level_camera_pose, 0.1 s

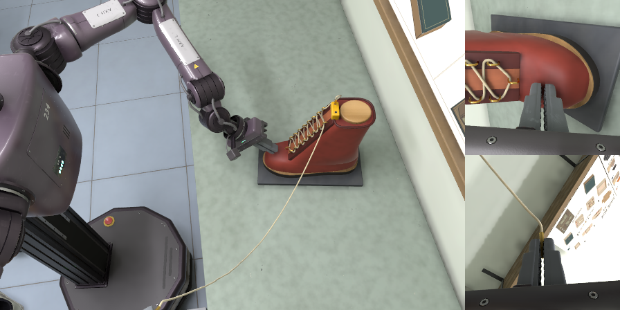R -161 594 98, 87 0 49, -32 -76 56, 3. L 33 1015 620, 71 70 -5, -70 71 5, 3. Base. Camera 1103, -7 86 51, 100 8 0
R460649274587500549468424556003 L508754405571570495430571505003 B500500500

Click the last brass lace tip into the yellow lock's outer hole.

R469655280587501550471420553000 L508754405571570495430571504007
